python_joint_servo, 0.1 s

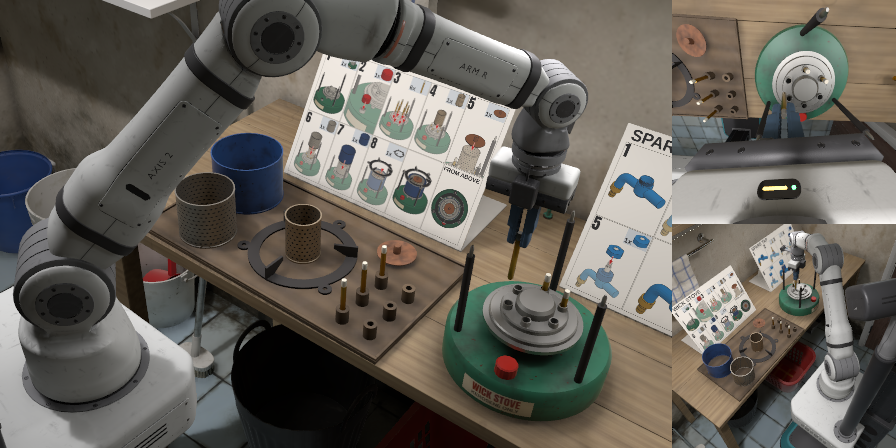R joints 36 34 80 1 65 -47, 554 -360 225, 1 0 -100, 19 -98 0, 8. Torso joints 487. Base. Camera -295 -703 884, 63 50 -60, 64 -76 4
arm.servo_j([0.633, 0.598, 1.396, 0.010, 1.141, -0.824])
arm.gripper.move(0.008)
torso.move(0.487)
base.move(0.000, 0.000, 0.000)

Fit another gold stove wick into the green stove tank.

arm.servo_j([0.699, 0.667, 1.264, 0.004, 1.206, -0.982])
arm.gripper.move(0.000)
